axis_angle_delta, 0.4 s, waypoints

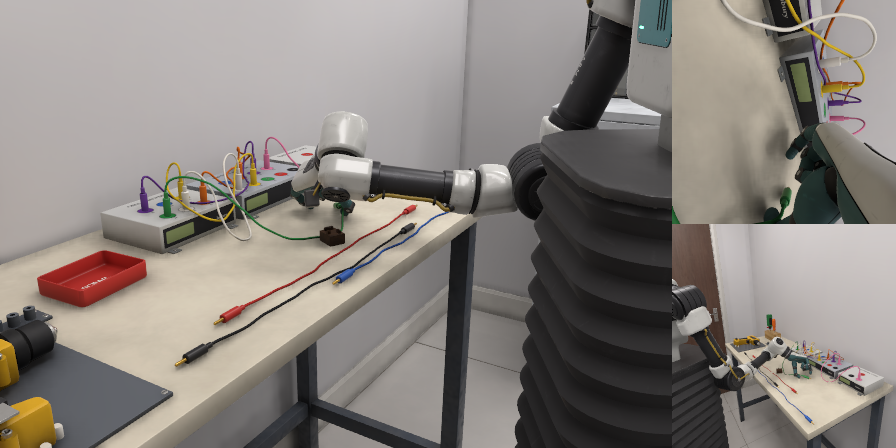R 448 -425 8, -31 -54 -78, 86 -50 0, 40, tips 14 10 116, 15 85 118, 6 44 74, -10 40 66, -22 39 60. Base. Camera 377 740 390, 4 -94 -33, -100 -4 -1

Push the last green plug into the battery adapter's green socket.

position: 0.0 0.0 0.5; rotation: 0.47 0.88 -0.07 0.1; gripper: 4.3; thumb: 0.1 -0.2 0.2; index: 0.0 0.2 0.1; middle: 0.0 0.0 0.0; ring: 0.0 0.0 0.0; little: 0.1 0.0 0.0
base: 0.0 0.0 0.0
